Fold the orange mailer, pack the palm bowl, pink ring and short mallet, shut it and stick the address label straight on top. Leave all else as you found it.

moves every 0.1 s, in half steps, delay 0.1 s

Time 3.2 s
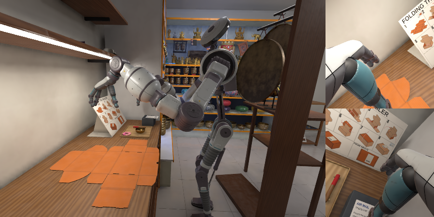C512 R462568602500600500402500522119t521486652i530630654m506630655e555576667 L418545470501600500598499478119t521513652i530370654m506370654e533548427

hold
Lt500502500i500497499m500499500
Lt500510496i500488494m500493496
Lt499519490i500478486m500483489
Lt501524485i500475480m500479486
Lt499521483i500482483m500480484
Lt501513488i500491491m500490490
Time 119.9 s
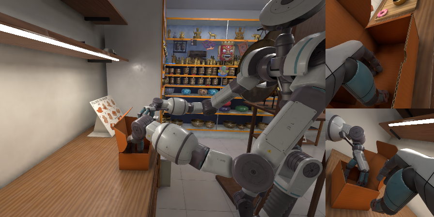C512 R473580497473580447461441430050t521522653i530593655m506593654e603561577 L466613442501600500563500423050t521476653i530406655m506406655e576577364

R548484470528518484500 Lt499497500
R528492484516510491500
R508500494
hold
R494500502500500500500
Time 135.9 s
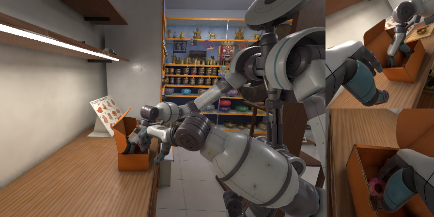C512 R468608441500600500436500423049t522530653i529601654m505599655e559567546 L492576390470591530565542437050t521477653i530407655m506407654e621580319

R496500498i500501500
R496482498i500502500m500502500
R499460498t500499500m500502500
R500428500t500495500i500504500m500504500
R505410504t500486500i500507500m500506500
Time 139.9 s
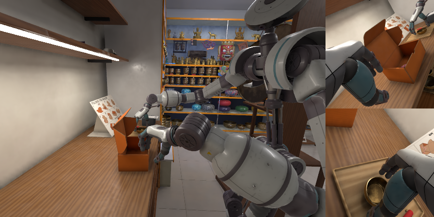C512 R459606547500600500420500439097t522499653i529617655m506617655e588546591 L492576390470591530565542436050t521477653i530407655m506407654e620580319

R500512500
hold
hold
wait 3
R500498500
hold
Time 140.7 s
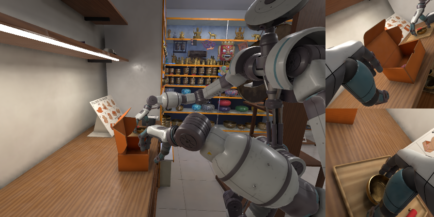C512 R459609547500600500420500439097t522499653i529617655m506617655e588547591 L492576390470591530565542437050t521477653i530407655m506407654e620580319

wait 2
Rt500503500i500499500m500499500
Rt500506500i500496500m500495500
Rt500506500
Rt500506500i501496500m500495500
Rt500506500i501496500m500495500
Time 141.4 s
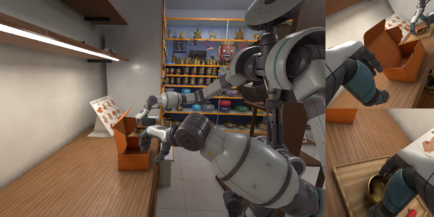C512 R459608547500600500420500439088t522505653i529613655m506612655e588547591 L492576390470591530565542437050t521477653i530407655m506407654e620580319

Rt499505500i500496500m500495500
Rt499505500i500495500m500495500
Rt500505500i500495500m500500499
Ri500495500m500501500
Ri500498500m500498500
Rt500510500i500494500m500495500
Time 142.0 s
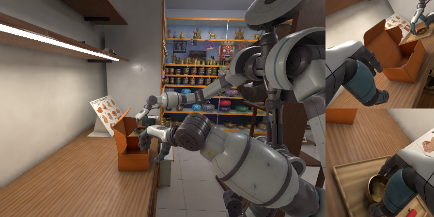C512 R459608547500600500420500439075t521512653i530607655m506607655e588547591 L492576390470591530565542437050t521477653i530407655m506407654e620580319

Rt501517499i500489500m500493499
Rt501519499i499488500
Rt501520498i499487499m500492499
hold
hold
hold
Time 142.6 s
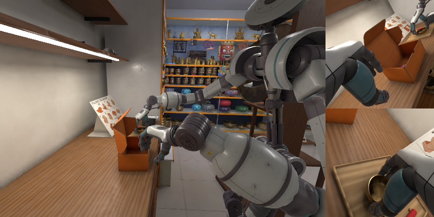C512 R459608547500600500420501439073t521513653i530606654m505606654e588547591 L492576390470591530565542437050t521477653i530407655m506407654e620580319

hold
R500496500
R500484500
R500466500e498482511
R500448500
R500436500
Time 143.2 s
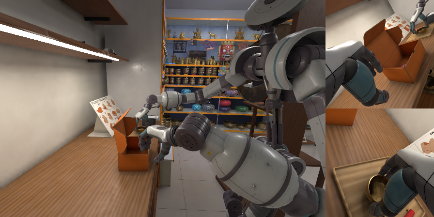C512 R459604547500600500420500439073t521513653i530606654m505606654e588544593 L492576390470591530565542437050t521477653i530407655m506407654e620580319

R498430501
R499432498
R500458500
R500484500
hold
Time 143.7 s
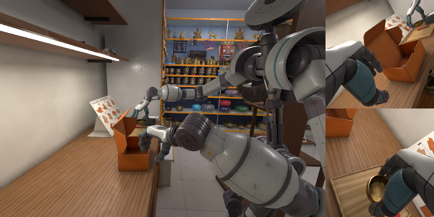C512 R459590547500600500420500439073t521513653i530606654m505606654e587540595 L492576390470591530565542437050t521477653i530407655m506407654e621580319

hold
R522490462500498500500
R545482423500494500500
R559478401500492500500
R557476402500492500500
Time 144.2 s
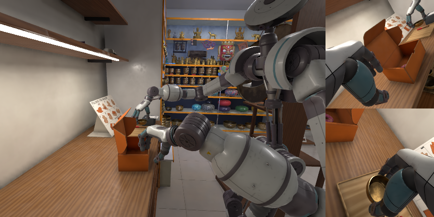C512 R465588537500600501422500437073t521513653i530606654m505606654e589540596 L492576390470591530565542436050t521477653i530407655m506407654e620580319

R556480403500492500500
R554480404497492500500
R553480402497492500500e496506495
R552482401499492498500
R545484398499492498500
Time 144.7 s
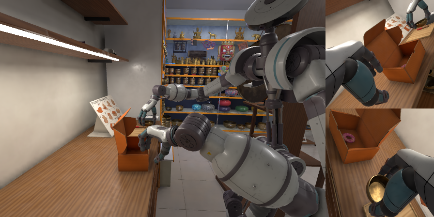C512 R479583512500600500426500432073t521513653i530606654m505606654e589542595 L492576390470591530565542436050t521477653i530407655m506407654e620580319

R535486398499490498500t500520498
R524490396500490500500
R514494393500490500500
R506498389499490498500
R498496388497490500500
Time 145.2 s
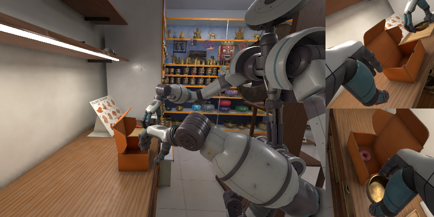C512 R486580485500600501432501426073t521513653i530606654m505606654e578550583 L492576390470591530565542436050t521477653i530407655m506407654e620580319

R492500390498490501500
R482502394500490500500
R469506399500490500500
R455508407500492500500
R441510415498494501500
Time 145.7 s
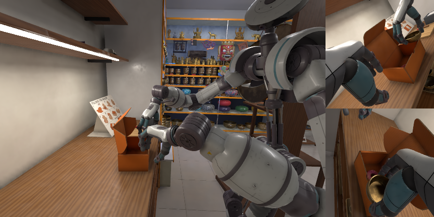C512 R481581457501600500439501421073t521513653i530606654m505606654e562557563 L492576390470591530565542436050t521477653i530407655m506407654e620580319

R434514422498496501500
R439532436
R453554452500498503500
R471578474
R487586489
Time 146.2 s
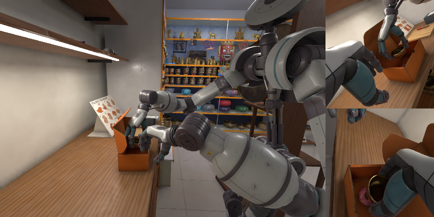C512 R467590440501600500442501419073t521513653i530606654m505606654e553560546 L492577390471591530565542436050t521477653i530407655m506407654e620580319

R497572500
R501544502e511512502
R501528502
R501522502
R500514500
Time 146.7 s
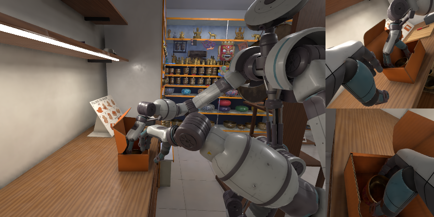C512 R466604439500600500442500419073t521513653i530606654m505606654e556564545 L492576390470591530565542436050t521477653i530407655m506407654e620580319

R500504500
hold
hold
hold
R500504500t500515499i500491500m501495500
R500506500t500505500i500497500m500498500
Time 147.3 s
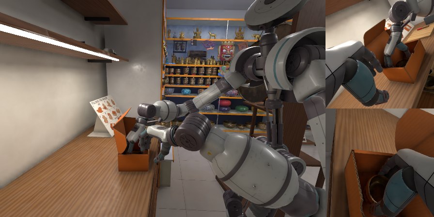C512 R466605439500600500442500419073t521513653i530606654m506606654e556564545 L492576390470591530565542437050t521477653i530407655m506407654e620580319

Rt500499500i500501500m500501500
hold
Ri500501500m500501500
R500498500t500499500m500501500
R500472500t500497500i500503500m500503500
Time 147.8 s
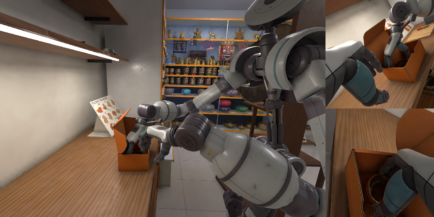C512 R466606439500600500442500419077t521511653i530608654m505608654e556565545 L492576390470591530565542437050t521477653i530407655m506407654e620580319

R501442502t500492500i500507500m500506500
R506416505t501492500i500507500m500506500
R515412511500502500500t501495500i500503500m500503500
R532426526502510499500
R547448545502520499500i500499500
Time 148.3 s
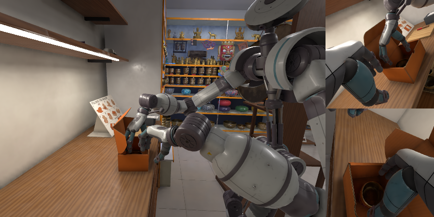C512 R469587442499600500439500421091t521503653i530614654m505614654e554560549 L492576390470591530565542437050t521477653i530407655m506407654e620580319

R559468558499526498500
R566476563499528498500
R568480567500528500500
R562482561502526499500
R540490538502516499500
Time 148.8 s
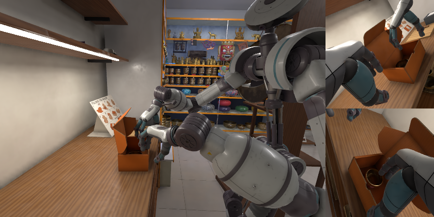C512 R486581458499600500422499437091t521502653i530614654m505614654e568561565 L492576390470591530565542437050t521477653i530407655m506407654e620580319

R515496514
hold
hold
hold
hold
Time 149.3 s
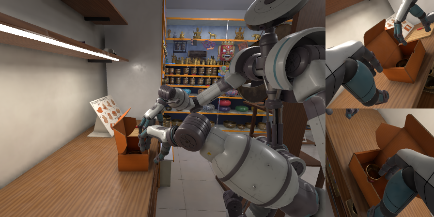C512 R488580460500600500421500439091t521502653i530614654m505614654e569560567 L492576390470591530565542437050t521477653i530407655m506407654e620580319

R501500502
hold
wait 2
Rm500498500
Rt500496501i498505501m500483496
Rt500490500i495510500m501461480
